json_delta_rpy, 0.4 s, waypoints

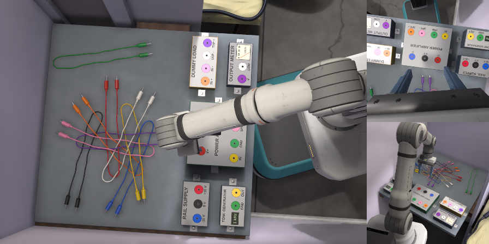R 504 -22 199, -26 4 -97, 12 99 1, 71. Base. Camera 551 51 1427, -2 -9 -100, -96 27 -1

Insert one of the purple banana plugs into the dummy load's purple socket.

{"arm": {"position": {"x": 105.1, "y": -49.9, "z": -106.5}, "rotation": {"roll": 2.1, "pitch": 16.7, "yaw": -6.6}, "grip": 0.20}, "base": {"forward": -0.8, "left": 0.0, "turn_left": 0.0}}
